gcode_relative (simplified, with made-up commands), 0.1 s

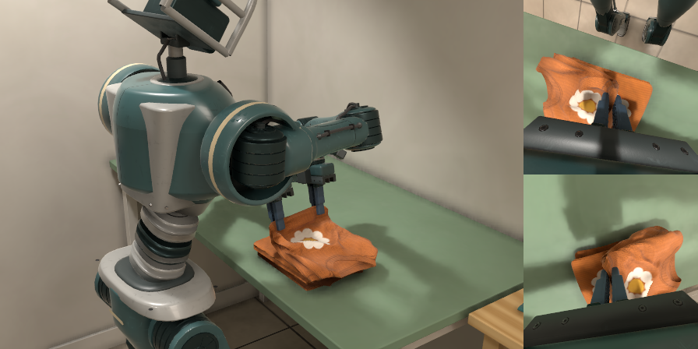R 449 47 909, -3 -24 -97, 1 -97 24, 6. L 314 44 907, 3 -24 -97, 0 97 -24, 8. Base. Camera -560 -1031 1579, 57 74 -36, 79 -61 -1

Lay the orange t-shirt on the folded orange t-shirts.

T1 G91 G1 X-0.5 Y5.3 Z-5.8 A0.4 B-0.1 C0.0 S5.2
T2 G91 G1 X-0.6 Y5.6 Z-4.9 A0.0 B0.0 C0.0 S7.5
